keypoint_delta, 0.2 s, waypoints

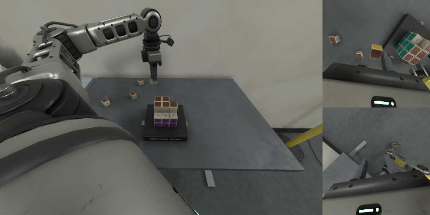R 441 238 -103, 0 100 0, -43 0 -90, 51. L -36 274 463, 0 100 1, 27 0 -96, 30. Base. Head 46 47. Camera 1249, 0 73 68, 100 0 0

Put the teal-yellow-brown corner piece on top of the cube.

R500500500 L537483455492500507508500490 B500500500
